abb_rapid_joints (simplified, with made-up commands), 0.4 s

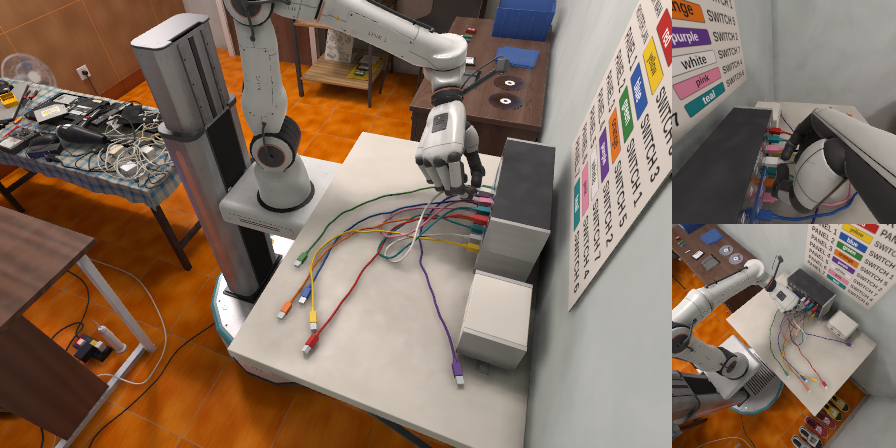R joints -16 -4 119 -77 82 127, 572 -61 116, 53 -14 -84, -21 -98 3, 0, tips 24 50 154, 26 80 157, 9 61 105, -14 57 93, -30 56 84. Torso joints 369. Base. Camera 557 -735 698, -29 62 -73, 93 37 -5
MoveAbsJ [-15.7,-4.5,119.0,-77.3,81.8,127.5], v10, fine, tool0;
g_MoveTo 0.0;
Set_thumb [24.5,50.3,154.4];
Set_index [26.1,80.1,157.0];
Set_middle [8.7,61.3,105.1];
Set_ring [-13.9,56.7,93.5];
Set_little [-30.1,55.5,84.3];
Set_torso [368.6];
Set_base [0.0,0.0,0.0];

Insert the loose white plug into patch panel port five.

MoveAbsJ [-15.3,-3.2,117.8,-77.2,81.3,127.5], v20, fine, tool0;
Set_thumb [24.8,57.5,151.9];
Set_index [27.1,71.2,153.5];
Set_middle [8.7,61.8,102.6];
Set_ring [-13.9,57.7,91.0];
Set_little [-30.1,56.0,82.3];
Set_base [0.2,0.0,0.0];
